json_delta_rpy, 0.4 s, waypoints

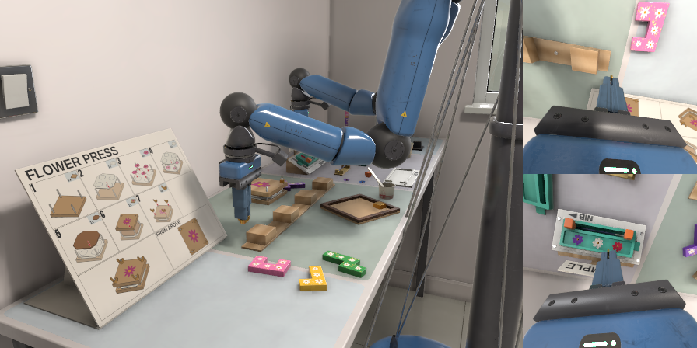R 536 -292 103, -3 -6 -100, -35 94 -4, 2. L 403 392 91, 2 -5 -100, 2 100 -5, 2. Base. Camera -58 1202 443, 44 -86 -27, -89 -45 -2

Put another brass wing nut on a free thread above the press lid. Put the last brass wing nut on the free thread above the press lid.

{"right": {"position": {"x": 11.5, "y": 135.4, "z": 3.0}, "rotation": {"roll": 2.5, "pitch": -0.8, "yaw": 2.1}, "grip": 0.00}, "left": {"position": {"x": 42.0, "y": -140.4, "z": 10.6}, "rotation": {"roll": 0.4, "pitch": -0.5, "yaw": 6.4}, "grip": 0.00}}
